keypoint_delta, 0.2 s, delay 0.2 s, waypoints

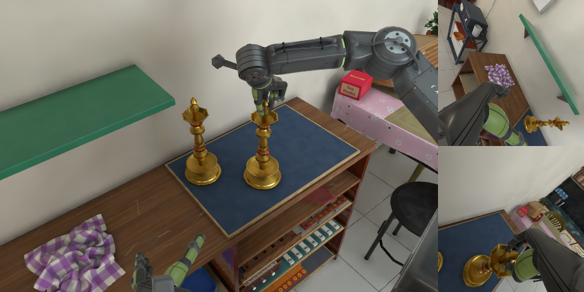R 91 556 773, 0 100 0, 51 0 86, 17, tips 14 31 123, 24 63 124, 7 64 125, -10 43 56, -22 42 51. L -117 510 312, 6 24 97, 91 -41 4, 96, tips 15 12 123, 21 -106 124, 4 -106 125, -13 -107 122, -28 -104 102. Base. Camera 841, -4 66 75, 100 6 0

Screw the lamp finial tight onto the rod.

R499502501505499516496499485t506526490i498489496m499488495r500500500l500500500 L500500501500500500500499500 B500500500
